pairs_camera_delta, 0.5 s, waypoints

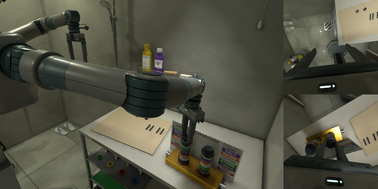R 212 201 763, 0 91 41, -33 -39 86, 37. L -421 -234 1081, -1 91 41, 82 24 -52, 128. Base. Camera 678, 1 -91 -41

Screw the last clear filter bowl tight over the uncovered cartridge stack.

R: position x=-1 y=+2 z=+1 rotation rx=-0.1 ry=+17.4 rz=+7.8 grip=-10 | L: position x=+0 y=+0 z=+0 rotation rx=+0.0 ry=+0.0 rz=-0.1 | base forward=+0 left=+0 turn_left=+0.0
